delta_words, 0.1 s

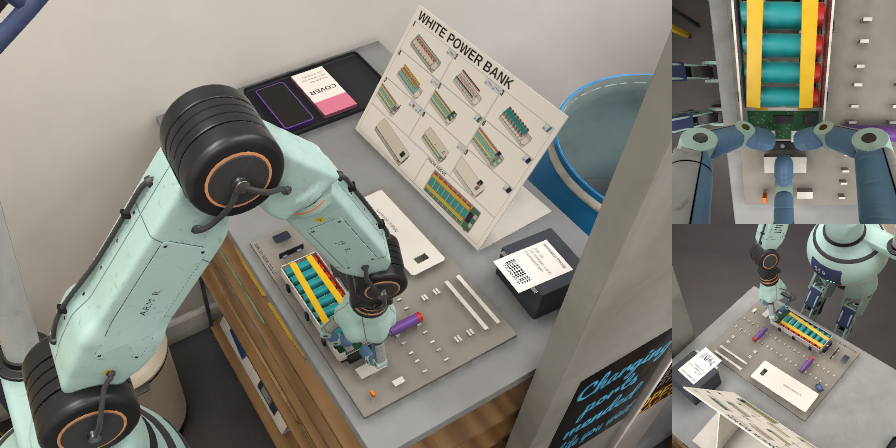R 36 1027 653, -8 99 14, 100 8 1, 20, tips 0 -18 133, 16 10 133, -16 9 133. Base. Camera 1062, 0 74 67, 100 0 0

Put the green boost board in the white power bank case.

R left 1 down 4 near 1 tipaway 0 open 1t500499500i500499499m500500500 B500500500
